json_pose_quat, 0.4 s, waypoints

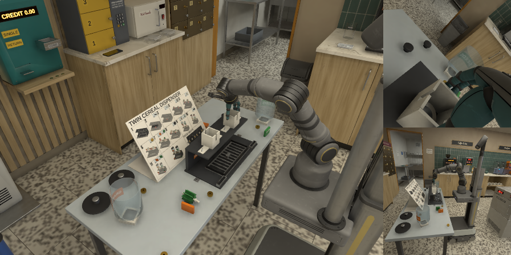R 474 -99 197, 0 1 -100, 1 -100 -1, 69, tips 12 -2 104, 20 80 105, 5 80 105. Base. Camera -21 898 887, 49 -66 -57, -81 -59 -1
{"arm": {"position": [0.474, -0.099, 0.197], "rotation": [0.003, -1.000, -0.004, 0.000], "gripper": 0.069, "thumb": [0.012, -0.002, 0.104], "index": [0.020, 0.080, 0.105], "middle": [0.005, 0.080, 0.105]}, "base": [0.000, 0.000, 0.000]}

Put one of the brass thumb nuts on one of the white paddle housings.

{"arm": {"position": [0.474, -0.099, 0.217], "gripper": 0.072, "thumb": [0.013, -0.004, 0.104], "index": [0.020, 0.082, 0.105], "middle": [0.005, 0.081, 0.105]}}
